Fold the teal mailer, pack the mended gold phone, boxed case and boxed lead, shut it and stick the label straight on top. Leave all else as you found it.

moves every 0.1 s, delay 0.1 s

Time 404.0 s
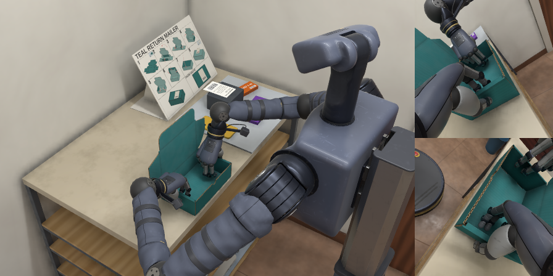C539 R510783552515596523447528420026t515524624i523564623m506566624r490541565l478540559e590733577 L481775510515596522446527420004t515464624i529446624m504445623r490457556l478458551e476735406

L501503502491501506500t500478491i494510496m501509495
L502506504486500510500t500482493i497510496m501508495
L502508504484500511500t500484494i497509496m501507496
R503502504496500502500t500504499i501505502m500501501 L501511503488500508500t500486495i497508497m500506497e492495517
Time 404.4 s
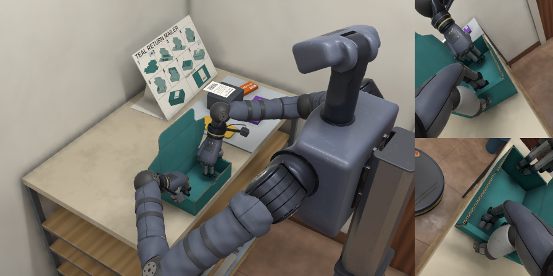C539 R510783552515596524447528420026t515524624i523564623m506566624r490541565l478540559e590733577 L481776510505600508444510418004t514464624i524445625m505444623r490457556l478458551e473732412

R505491507487501507500t501509498i500503501m500499500r500500498l501500498 L500515501494500504500t500487496i498506498m500504499
R506485508482502511500t501515497i500498500m500495499r500500497 L499519500t502484495i499505498m500503500
R504486508483501512500i499495499m500494498l501501497 L500521500t503485495
R503492507488501509500t501513497i500496499m500496499r500500497e519499502 L500516498t504488496
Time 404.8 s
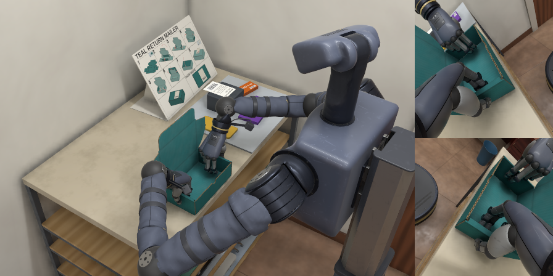C539 R512779553504600505444507417023t516527624i523565624m506564624r490542565l479540557e600734579 L481779512500600501444501417004t513462623i523443625m506443624r490457556l478458551e472732414

R499502500504501497500i500497500r500500497l500500498e495499500 L499500499500500500500t503488496i499506498m499504499
R497505500i500499500m500499500r500500497l500500498
R497501500502501499500t500514496i500498500m500498500r500500497l500500498
Rt500514497m500498500r500500497l500501498
